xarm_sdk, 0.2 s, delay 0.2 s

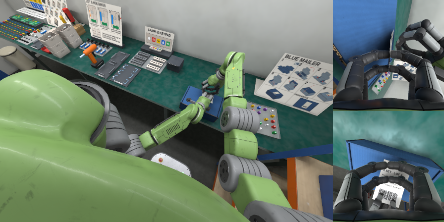R 627 6 113, -6 20 -98, 28 -94 -21, 0, tips 18 -8 130, 18 5 130, -18 6 130, -18 -7 130. L 557 -17 124, 83 -18 -53, 54 1 84, 0, tips 19 8 129, 18 -4 128, -18 -5 129, -18 7 130. Base. Camera 90 30 715, 42 22 -88, 46 -89 0
right.set_servo_cartesian([627.2, 5.7, 113.4, -168.1, 0.0, 16.5])
right.set_gripper_position(0)
right.move_thumb(18.4, -8.4, 129.8)
right.move_index(18.4, 4.7, 129.9)
right.move_middle(-18.4, 6.3, 130.1)
right.move_ring(-18.4, -6.7, 130.1)
left.set_servo_cartesian([557.4, -16.8, 124.0, 121.9, 5.9, 81.3])
left.set_gripper_position(0)
left.move_thumb(19.3, 8.2, 128.6)
left.move_index(18.4, -3.8, 128.4)
left.move_middle(-18.4, -5.3, 129.3)
left.move_ring(-18.4, 6.8, 129.7)
base.move(0.0, 0.0, 0.0)

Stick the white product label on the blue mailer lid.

right.set_servo_cartesian([622.2, 5.2, 83.1, -168.0, -0.1, 16.5])
right.move_thumb(18.4, -6.5, 129.8)
right.move_index(18.4, 1.9, 129.1)
right.move_middle(-18.4, 3.7, 129.0)
right.move_ring(-18.4, -4.6, 129.0)
left.set_servo_cartesian([557.9, -17.1, 125.0, 121.9, 5.9, 81.3])
left.move_thumb(18.9, -1.7, 120.7)
left.move_index(18.4, 10.2, 118.3)
left.move_middle(-18.4, 8.7, 121.2)
left.move_ring(-19.4, -11.6, 114.8)
